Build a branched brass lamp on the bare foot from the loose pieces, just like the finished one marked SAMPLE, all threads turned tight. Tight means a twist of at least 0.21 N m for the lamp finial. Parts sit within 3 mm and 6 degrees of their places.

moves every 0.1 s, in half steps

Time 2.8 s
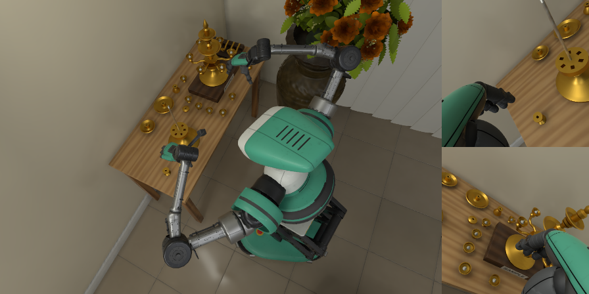C563 R502735452500600500419500559096t515488623i521606624m504606625r487607622l472604602e605708444 L438752365500600500581500441096t515512623i521394624m504394625r487393622l472396602e443740273

hold
R500502500 L500502500
Re502492501 Le504494495
R500502500e504482499 L500502500e507486492
Re507470498 Le510476486
Re507466498 Le513472485
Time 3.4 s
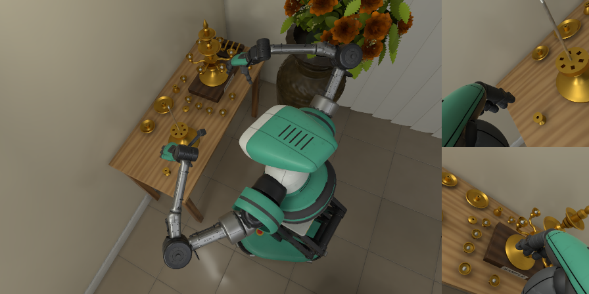C563 R502735453500600500419500559096t515488623i521606624m504606625r487607622l472604602e606705444 L437753365500600500581500441096t515512623i521394624m504394625r487393622l472396602e444738272

Re507460498 L500502500e515466484
Re507456498 Le515464484
Re507454498 Le515464484
Re505456497 L500500500e515464486
R501500498e505460497 Le512468487
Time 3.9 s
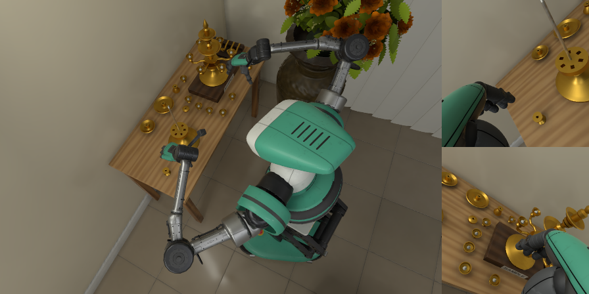C563 R502735452500600500419500559096t515488623i521606624m504606625r487607622l472604602e608694443 L438753365500600500581500441096t515512623i521394624m504394625r487393622l472396602e448729268

Re503466497 Le511472491
R500498500e503472499 L501500498e509478492
Re503480499 L501498498e506484495
Le504492495
hold
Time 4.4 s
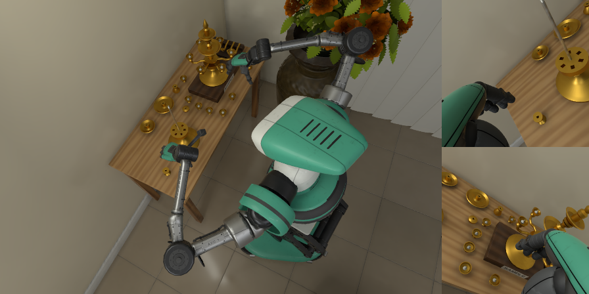C563 R502735452500600500419500559096t515488623i521606624m504606625r487607622l472604602e608688443 L438753365500600500581500441096t515512623i521394624m504394625r487393622l472396602e450723266

hold
hold
hold
hold
hold
R503502499
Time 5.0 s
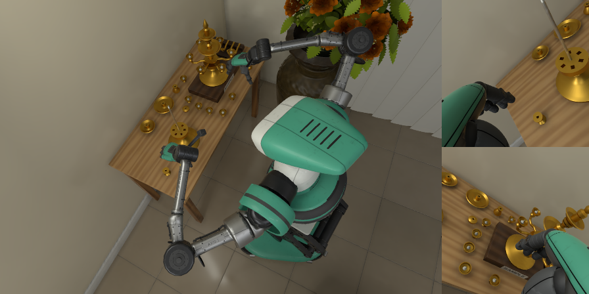C563 R502735452500600500419500559096t515488623i521606624m504606625r487607622l472604602e608688443 L438752365500600500581500441096t515512623i521394624m504394625r487393622l472396602e450724266

R506512500497496497500
R510524501493492496500
R516536501489488495500
R521548498487484494500e516552524
R526560496483480493500e517566526
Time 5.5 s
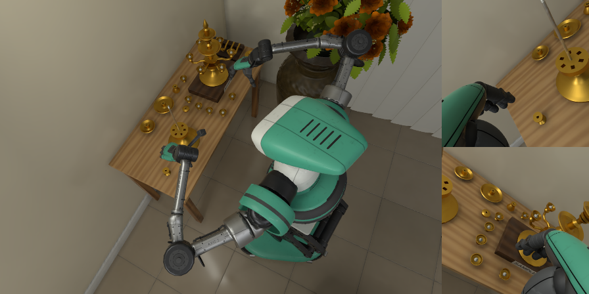C563 R506743452504600493414507550096t515488623i521606624m504606625r487607622l472604602e610694446 L438752365500600500581500441096t515512623i521394624m504394625r487393622l472396602e450724266

R530572490481474492500e519578527
R533580483479470494500e522588524
R534584473476466495500e526594518
R535590463473464498500
R534592452470460501500 L500500500
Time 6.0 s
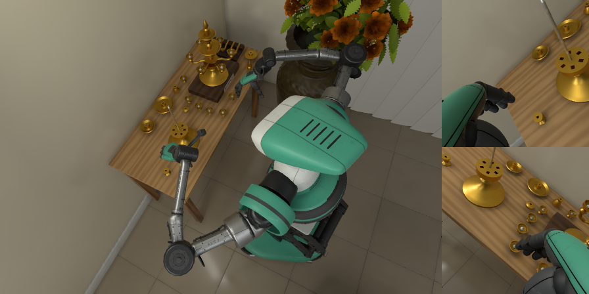C563 R514762447513597478405518525096t515488623i521606624m504606625r487607622l472604602e616717451 L438752365500600500581500441096t515512623i521394624m504394625r487393622l472396602e450724266

R533590441469456507500
R531588432469456513500
R529580421468456522500
R523570411469456526500
R519560405470458530500
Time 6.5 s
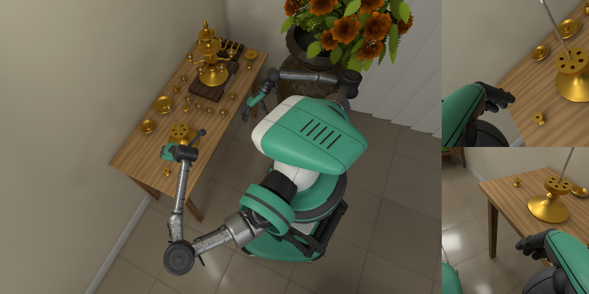C563 R522784425512589455402503480096t515488623i521606624m504606625r487607622l472604602e622748445 L438752365500600500581500441096t515512623i521394624m504394625r487393622l472396602e450724266

R513548404470462537500e513604437
R509536402471466541500e511608424
R505522403474472544500e507598416
R501512410478476545500e503584415
R498504418479482546500e501572415
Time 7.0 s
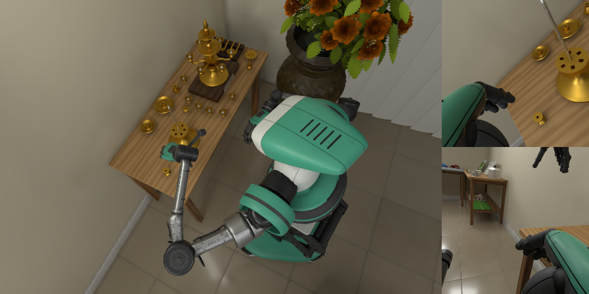C563 R523791401495578437417462459096t515488623i521606624m504606625r487607622l472604602e624773427 L438752365500600500581500441096t515512623i521394624m504394625r487393622l472396602e450724266

R494496425480486544500e498560418
R493490433483490541500e495550423
R492484443486494538500e493540429
R493484454487498534500e494530437
R492484464489498528500e493522450
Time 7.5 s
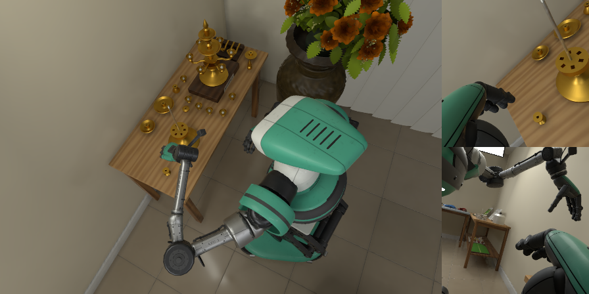C563 R520788386476564427438432462096t515488623i521606624m504606625r487607622l472604602e623785408 L438753365500600500581500441096t515512623i521394624m504394625r487393622l472396602e450724266

R494486473494500521500e493516462
R495490484496500513500
R499496491498500508500
R499498497
hold
hold
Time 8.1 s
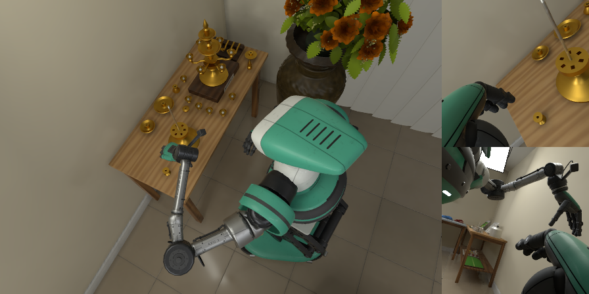C563 R519786383470559425444426463096t515488623i521606624m504606625r487607622l472604602e622787402 L438752365500600500581500441096t515512623i521394624m504394625r487393622l472396602e450724266

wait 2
L497500501502500501500
L493504502506500500500
L489508503513500498500
L484510504518500497500
L478510504524502497500
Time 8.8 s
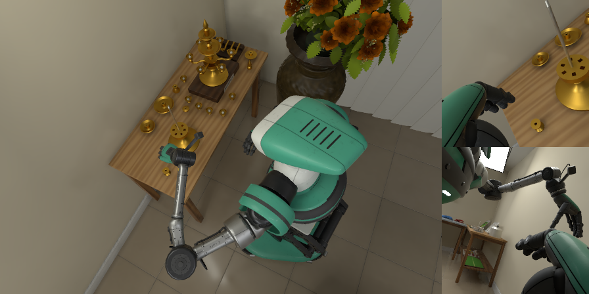C563 R519786383470559425444426463096t515488623i521606624m504606625r487607622l472604602e622787402 L436754366501600507581503441096t515512623i521394624m504394625r487393622l472396602e452725263

L473512500528502498500
L466510496534500500500
L465508491535500502500
L463504484538502505500
L464502474537502507500
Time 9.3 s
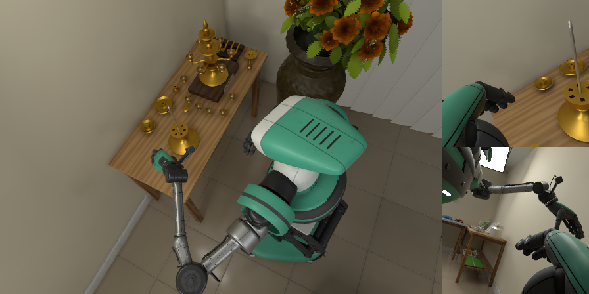C563 R519786383471559425444426463096t515488623i521606624m504606625r487607622l472604602e622787402 L426756365501593538579523443096t515512623i521394624m504394625r487393622l472396602e460728250

L464496466539502510500
L471492458538504514500
Re501500498 L477486451534506519500e569474446
L485482447531508520500e569458454
L496480444527512521500e569450461
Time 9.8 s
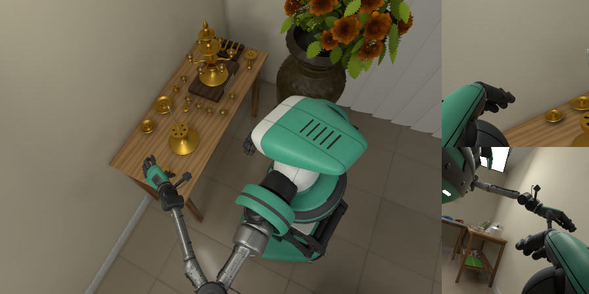C563 R519786383471559425444426463096t515488623i521606624m504606625r487607622l472604602e622787402 L420753356493579561573546450096t515512623i521394624m504394625r487393622l472396602e477723236

L506474441525512522500e568450469
L514472441521514521500e566446476
L523474444517516520500e561440485
L525474447513516519500e556440494
L530474451509516518500e552440499
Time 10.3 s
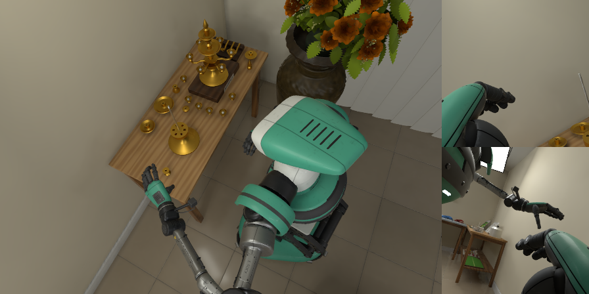C563 R519786383471559425444426463096t515488623i521606624m504606625r487607622l472604602e622787402 L424746340487564576555568451096t515512623i521394624m504394625r487393622l472396602e493709231

L533478456508518515500e544444505
L533478462507516513500e537448509
L528484469503514509500e528456511
L524486478502512507500e522464511
L517490484501510504500e514476509
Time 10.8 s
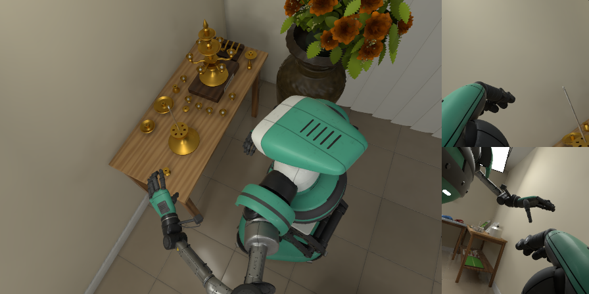C563 R519786383471559425444426463096t515488623i521606624m504606625r487607622l472604602e622787402 L432741332491560579542575448096t515512623i521394624m504394625r487393622l472396602e503697233

L511492491501506503500e509486505
L506496495
hold
hold
hold
B500500499
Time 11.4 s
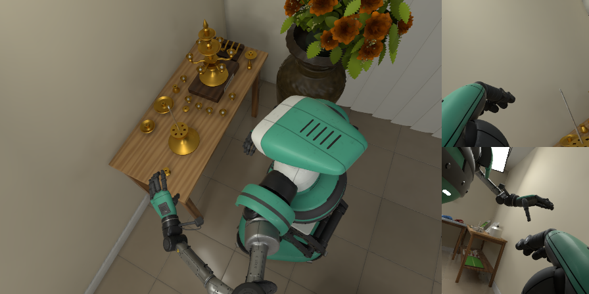C563 R519786383471559425444426463096t515488623i521606624m504606625r487607622l472604602e622787402 L433741331492560580541575448096t515512623i521394624m504394625r487393622l472396602e504696234

B500500494
B500500485
B500500475
B500500466
B500500458
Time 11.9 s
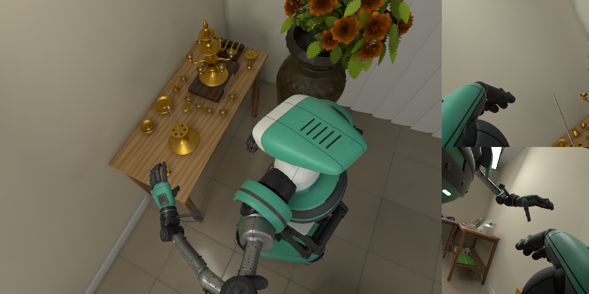C563 R523786386465559428441426468096t515488623i521606624m504606625r487607622l472604602e626787398 L433741341498560580536575445096t515512623i521394624m504394625r487393622l472396602e498696237

B500500450
B500500442
B500500434
B500500428
B500500423
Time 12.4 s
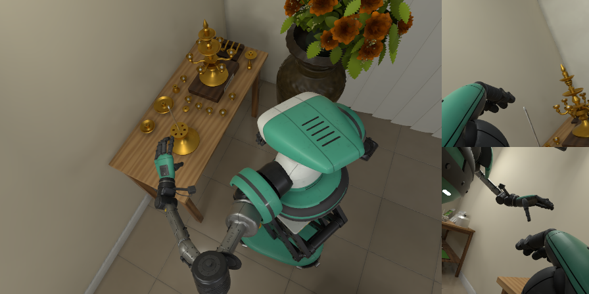C563 R535786393450559437436426481096t515488623i521606624m504606625r487607622l472604602e638787383 L438741369515560579524575438096t515512623i521394624m504394625r487393622l472396602e479696253

B500500419
B500500415
B500500412
B500500411
B500500411
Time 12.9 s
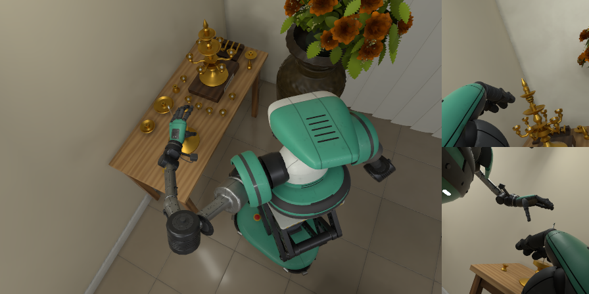C563 R554786398433559455433426501096t515488623i521606624m504606625r487607622l472604602e649787358 L454741404538560570504575434096t515512623i521394624m504394625r487393622l472396602e459696280

B500500411
B500500413
B500500416
B500500420
B500500424
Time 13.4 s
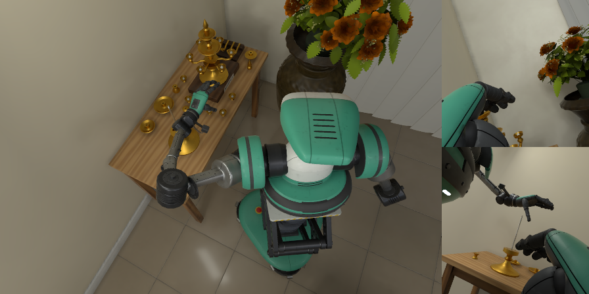C563 R573786397423559476436426521096t515488623i521606624m504606625r487607622l472604602e653787331 L479741432557560556485575436096t515512623i521394624m504394625r487393622l472396602e447696313

B500500430
B500500436
B500500443
B500500451
B500500460
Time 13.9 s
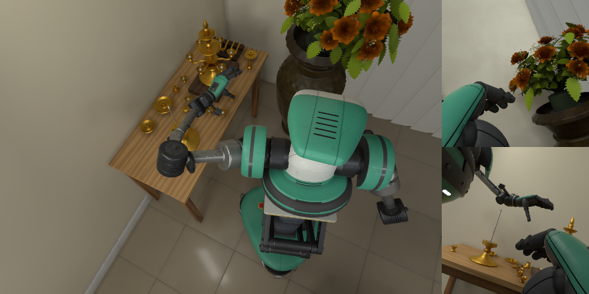C563 R585786394420559491441426533096t515488623i521606624m504606625r487607622l472604602e650787312 L499741446567560544473575440096t515512623i521394624m504394625r487393622l472396602e446696338

B500500469
B500500478
B500500487
hold
hold
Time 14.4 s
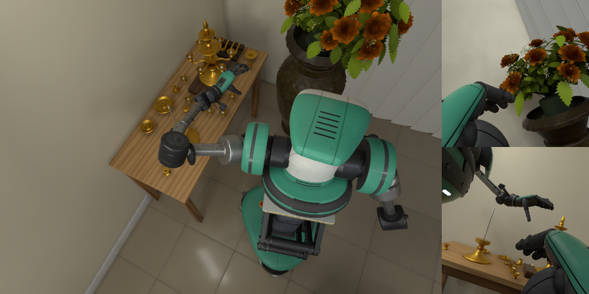C563 R589786392420559497444426537096t515488623i521606624m504606625r487607622l472604602e648787305 L507741450570560540469575442096t515512623i521394624m504394625r487393622l472396602e446696346

hold
B501500500
B506500500
B514499500
B523499501
B530499501
